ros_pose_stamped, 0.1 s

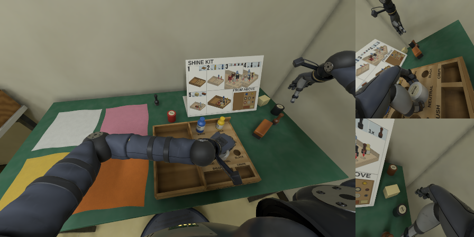R 500 -670 162, 0 1 -100, 77 -64 0, 96, tips 15 -12 123, 21 106 124, 4 106 125, -13 107 122, -28 104 102. L 325 -252 57, 10 -21 -97, -46 86 -23, 43, tips 15 -16 124, 24 -74 125, 7 -74 125, -10 -43 56, -22 -41 51. Base. Head -12 49. Camera 127 -17 544, 65 -14 -75, -21 -98 0
right_pose: {position: {x: 0.5000, y: -0.6695, z: 0.1620}, orientation: {x: -0.906, y: -0.424, z: -0.001, w: 0.002}}
right_gripper: {position: 0.0960}
right_thumb: {thumb_x: 0.0149, thumb_y: -0.0120, thumb_z: 0.1231}
right_index: {index_x: 0.0211, index_y: 0.1056, index_z: 0.1242}
right_middle: {middle_x: 0.0039, middle_y: 0.1063, middle_z: 0.1253}
right_ring: {ring_x: -0.0125, ring_y: 0.1067, ring_z: 0.1216}
right_little: {little_x: -0.0282, little_y: 0.1044, little_z: 0.1022}
left_pose: {position: {x: 0.3252, y: -0.2522, z: 0.0568}, orientation: {x: -0.242, y: 0.963, z: -0.115, w: 0.025}}
left_gripper: {position: 0.0434}
left_thumb: {thumb_x: 0.0152, thumb_y: -0.0159, thumb_z: 0.1243}
left_index: {index_x: 0.0242, index_y: -0.0742, index_z: 0.1252}
left_middle: {middle_x: 0.0066, middle_y: -0.0744, middle_z: 0.1254}
left_ring: {ring_x: -0.0100, ring_y: -0.0429, ring_z: 0.0562}
left_little: {little_x: -0.0218, little_y: -0.0415, little_z: 0.0508}
base: {forward: 0.0000, left: 0.0000, turn_left: 0.000}
head: {pan: -0.210, tilt: 0.847}

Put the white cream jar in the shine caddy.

right_pose: {position: {x: 0.4999, y: -0.6694, z: 0.1621}, orientation: {x: -0.906, y: -0.424, z: -0.001, w: 0.002}}
left_pose: {position: {x: 0.3244, y: -0.2523, z: 0.0566}, orientation: {x: -0.242, y: 0.963, z: -0.115, w: 0.025}}
left_gripper: {position: 0.0472}
left_thumb: {thumb_x: 0.0152, thumb_y: -0.0139, thumb_z: 0.1243}
left_index: {index_x: 0.0242, index_y: -0.0772, index_z: 0.1252}
left_middle: {middle_x: 0.0066, middle_y: -0.0774, middle_z: 0.1254}
left_ring: {ring_x: -0.0101, ring_y: -0.0431, ring_z: 0.0561}
left_little: {little_x: -0.0215, little_y: -0.0415, little_z: 0.0508}
